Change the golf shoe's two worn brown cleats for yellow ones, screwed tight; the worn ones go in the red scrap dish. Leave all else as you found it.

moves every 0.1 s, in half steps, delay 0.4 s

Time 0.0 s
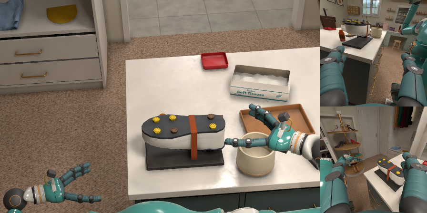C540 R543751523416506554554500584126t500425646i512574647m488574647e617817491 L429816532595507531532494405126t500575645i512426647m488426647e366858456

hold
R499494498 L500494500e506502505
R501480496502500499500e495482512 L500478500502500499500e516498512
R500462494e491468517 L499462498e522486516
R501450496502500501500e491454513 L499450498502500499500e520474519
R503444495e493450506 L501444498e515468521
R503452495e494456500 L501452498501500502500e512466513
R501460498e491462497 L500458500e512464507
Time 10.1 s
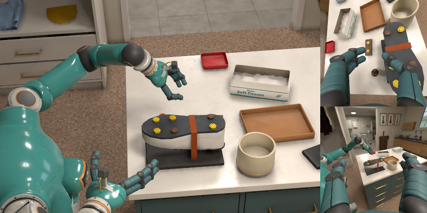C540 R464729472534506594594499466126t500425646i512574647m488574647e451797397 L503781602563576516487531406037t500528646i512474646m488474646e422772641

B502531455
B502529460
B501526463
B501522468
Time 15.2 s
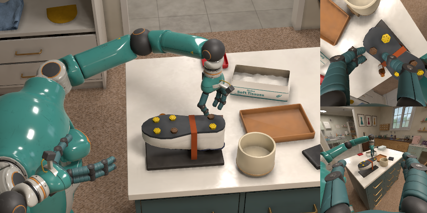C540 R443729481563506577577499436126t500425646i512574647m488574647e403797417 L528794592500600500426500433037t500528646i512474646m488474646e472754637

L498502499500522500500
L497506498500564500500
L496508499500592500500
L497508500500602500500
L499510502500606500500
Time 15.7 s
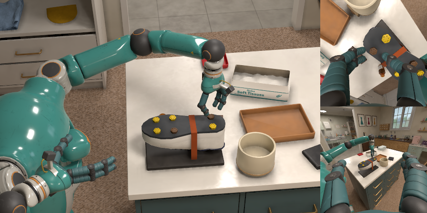C540 R443729481563506577577499436126t500425646i512574647m488574647e403797417 L528794592500600500426500433037t500528646i512474646m488474646e472754637

L500510500500606500500
L502510501500586500500
L500510500500544500500
L500512500
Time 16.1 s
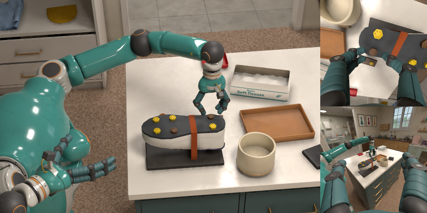C540 R443729481563506577577499436126t500425646i512574647m488574647e403797417 L528796591500600500401500487037t500528646i512474646m488474646e472756638

L500512500
L500512500
L500510500
L502510501
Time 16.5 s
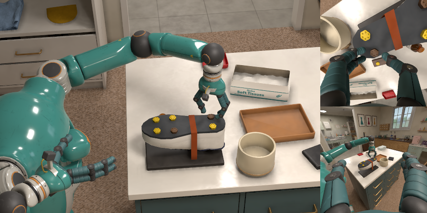C540 R443729481563506577577499436126t500425646i512574647m488574647e403797417 L527798591500600500411500545037t500528646i512474646m488474646e472757638

L502512501
L500512500
L498512499
L500500500
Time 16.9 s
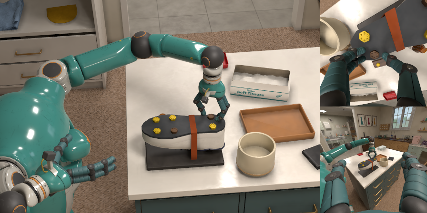C540 R443729481563506577577499436126t500425646i512574647m488574647e403797417 L527801591500600500411500545037t500528646i512474646m488474646e472758639

hold
hold
hold
hold
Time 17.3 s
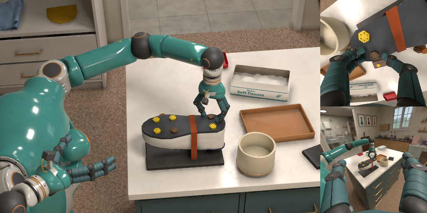C540 R443729481563506577577499436126t500425646i512574647m488574647e403797417 L528802592500600500411500545037t500528645i512474646m488474646e472759639

hold
L496500505t500495500i500504500m500504500
L495500509
Lt500495500i500505500m500504500
L500500503t500495500i500504500m500504500
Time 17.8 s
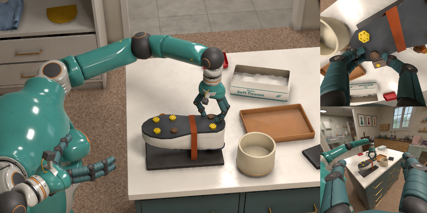C540 R443729481563506577577499436126t500425646i512574647m488574647e403797417 L528802592500600500411500545037t500528645i512474646m488474646e472759639

L500504500t500495500i500504500m500504500
L500506500500498500500t500495500i500504500m500504500
L501508498500490500500t500495500i500504500m500504500
L501508498500482500500t500495500i500504500m500504500
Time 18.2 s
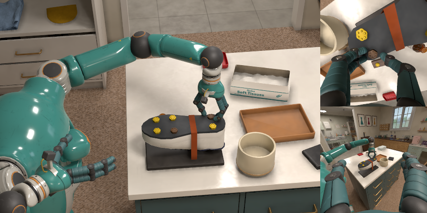C540 R443729481563506577577499436126t500425646i512574647m488574647e403797417 L527802593500600500411500545028t500523645i512478646m488478646e471759640

L501508498500474500500t500495500i500499500m500504500
L501508498500466500500t500495500i500499500m500504500
L501508498500454500500t500499500i500501500m500501500
L502508497500444500500t500493497i500508498m500505498
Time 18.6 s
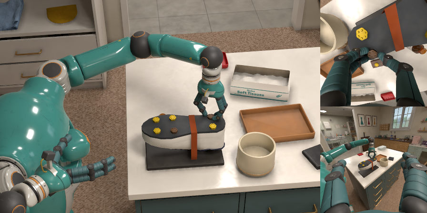C540 R443729481563506577577499436126t500425646i512574647m488574647e403797417 L527802593500600500408500540019t500518645i512482646m488482646e471759640

L501506496500430500500t500486494i500513496m500511496
L501504496500418500500t500481490i500515494m500514494
L502502497500406500500t500481491
L502500497500396500500i500515495m500512495
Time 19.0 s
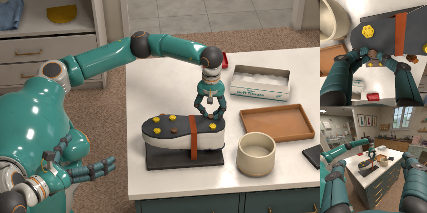C540 R443729481563507577577499436126t500425646i512574647m488574647e403797417 L527802593500600500401500512016t500516645i512482647m488484647e471759640

L504498495500390500500m500511496
L505498497500390500500
L504498498501390498500
L506498499501390498500
